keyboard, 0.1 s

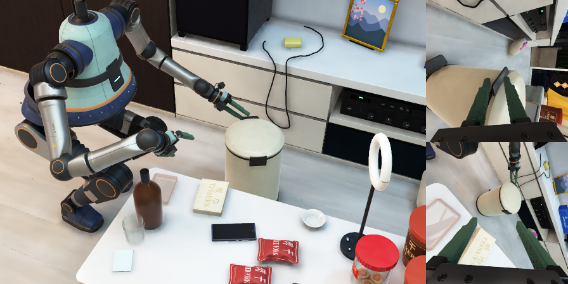R -118 1245 1399, 39 67 63, 74 -64 23, 80. L 127 1498 1876, 82 53 -21, 52 -85 -13, 27. Camera 1857, 0 66 75, 100 1 0

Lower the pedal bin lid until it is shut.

L> a7 r4 w2
